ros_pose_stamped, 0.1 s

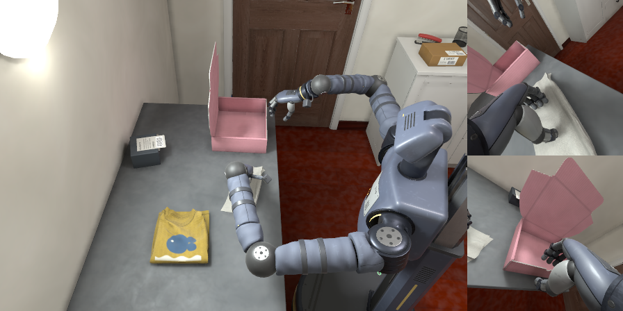R 524 -287 965, 17 0 -98, 98 1 17, 39, tips 15 20 124, 21 74 125, 4 74 125, -13 75 122, -28 76 109. L 553 -5 816, 1 -3 -100, -14 99 -3, 56, tips 14 -7 125, 21 -78 125, 4 -79 126, -13 -79 122, -28 -81 109. Base. Camera 255 853 1879, 27 -66 -70, -92 -39 1
right_pose: {position: {x: 0.5239, y: -0.2873, z: 0.9653}, orientation: {x: 0.701, y: 0.708, z: 0.062, w: 0.061}}
right_gripper: {position: 0.0393}
right_thumb: {thumb_x: 0.0146, thumb_y: 0.0196, thumb_z: 0.1243}
right_index: {index_x: 0.0212, index_y: 0.0738, index_z: 0.1251}
right_middle: {middle_x: 0.0037, middle_y: 0.0740, middle_z: 0.1253}
right_ring: {ring_x: -0.0126, ring_y: 0.0748, ring_z: 0.1215}
right_little: {little_x: -0.0280, little_y: 0.0763, little_z: 0.1094}
left_pose: {position: {x: 0.5527, y: -0.0053, z: 0.8160}, orientation: {x: -0.072, y: 0.997, z: -0.014, w: 0.002}}
left_gripper: {position: 0.0562}
left_thumb: {thumb_x: 0.0141, thumb_y: -0.0072, thumb_z: 0.1245}
left_index: {index_x: 0.0210, index_y: -0.0783, index_z: 0.1255}
left_middle: {middle_x: 0.0037, middle_y: -0.0785, middle_z: 0.1256}
left_ring: {ring_x: -0.0128, ring_y: -0.0790, ring_z: 0.1216}
left_little: {little_x: -0.0278, little_y: -0.0808, little_z: 0.1094}
base: {forward: 0.0000, left: 0.0000, turn_left: 0.000}

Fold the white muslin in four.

right_pose: {position: {x: 0.5243, y: -0.2872, z: 0.9651}, orientation: {x: 0.701, y: 0.708, z: 0.062, w: 0.060}}
right_gripper: {position: 0.0392}
right_thumb: {thumb_x: 0.0147, thumb_y: 0.0196, thumb_z: 0.1244}
right_index: {index_x: 0.0211, index_y: 0.0730, index_z: 0.1251}
right_middle: {middle_x: 0.0037, middle_y: 0.0732, middle_z: 0.1253}
right_ring: {ring_x: -0.0126, ring_y: 0.0747, ring_z: 0.1215}
right_little: {little_x: -0.0280, little_y: 0.0765, little_z: 0.1094}
left_pose: {position: {x: 0.5523, y: -0.0042, z: 0.8122}, orientation: {x: -0.072, y: 0.997, z: -0.005, w: -0.001}}
left_gripper: {position: 0.0523}
left_thumb: {thumb_x: 0.0151, thumb_y: -0.0118, thumb_z: 0.1245}
left_index: {index_x: 0.0210, index_y: -0.0790, index_z: 0.1253}
left_middle: {middle_x: 0.0038, middle_y: -0.0783, middle_z: 0.1254}
left_ring: {ring_x: -0.0128, ring_y: -0.0792, ring_z: 0.1216}
left_little: {little_x: -0.0277, little_y: -0.0810, little_z: 0.1094}
